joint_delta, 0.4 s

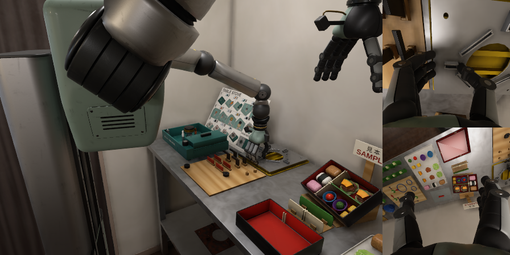R joints 140 13 -126 88 -71 49 67, 550 -103 1334, 0 0 -100, 0 100 0, 126, tips 0 -75 145, 23 74 147, 0 74 147, -23 74 147. L joints 76 41 -106 60 -61 1 -52, 603 391 888, 3 2 -100, 96 27 3, 42, tips 0 31 145, 23 -29 147, 0 -29 146, -23 -29 146. Torso joints 889. Base. Camera 99 -581 1432, 18 92 -34, 98 -20 -3

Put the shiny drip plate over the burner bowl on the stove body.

R501503501504500499501500 L568554528601424482537485t500474491i500514497m500515496r500514496 B500500500
